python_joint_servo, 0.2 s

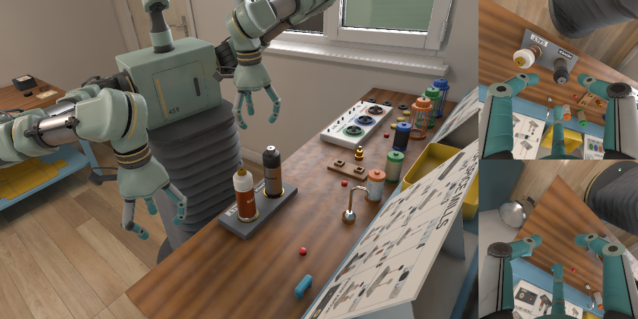R joints 105 44 -89 94 -123 124 71, 516 -259 235, 0 0 -100, -43 90 0, 60, tips 0 -38 146, 33 19 146, -33 19 146. L joints 126 27 -100 115 -89 101 -147, 381 85 291, 0 0 -100, -95 32 0, 69, tips 0 43 147, 37 -21 147, -37 -21 147. Torso joints 323. Base. Camera 1023 -326 680, -73 39 -56, 54 84 -11
right.servo_j([1.827, 0.772, -1.559, 1.635, -2.140, 2.171, 1.245])
right.gripper.move(0.060)
right.move_thumb(0.000, -0.038, 0.146)
right.move_index(0.033, 0.019, 0.146)
right.move_middle(-0.033, 0.019, 0.146)
left.servo_j([2.206, 0.475, -1.749, 2.008, -1.558, 1.762, -2.562])
left.gripper.move(0.069)
left.move_thumb(0.000, 0.043, 0.147)
left.move_index(0.037, -0.021, 0.147)
left.move_middle(-0.037, -0.021, 0.147)
torso.move(0.323)
base.move(0.000, 0.000, 0.000)

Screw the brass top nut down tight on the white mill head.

finish()
